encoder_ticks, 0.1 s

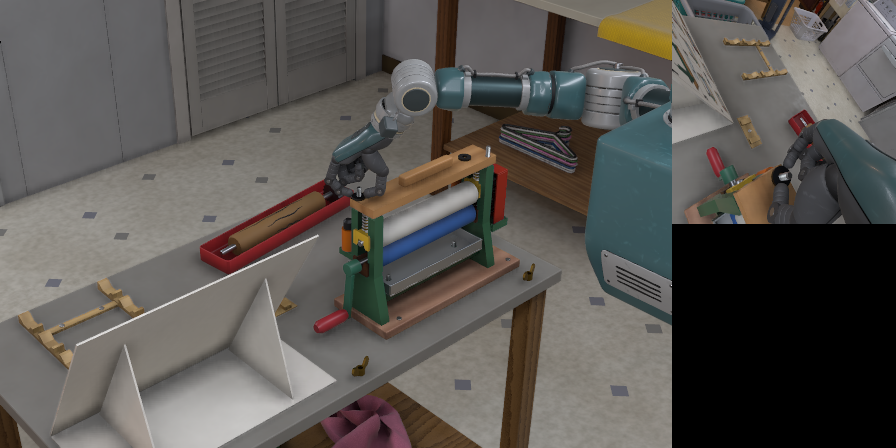R joints 72 28 -74 81 63 -64 22, 639 -11 239, -10 -2 -99, 85 52 -10, 9, tips 17 29 107, 18 62 107, 6 44 65, -10 42 57, -22 41 52. Torso joints 798. Base. Camera -491 1057 1116, 64 -57 -51, -67 -74 -1
2863,2362,1208,2971,2766,1315,2294,9,17,29,107,18,62,107,6,44,65,-10,42,57,-22,41,52,798,0,0,2048

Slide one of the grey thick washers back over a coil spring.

2867,2364,1210,2974,2770,1308,2295,13,17,26,107,18,65,107,6,44,65,-10,42,57,-21,40,53,798,0,0,2048
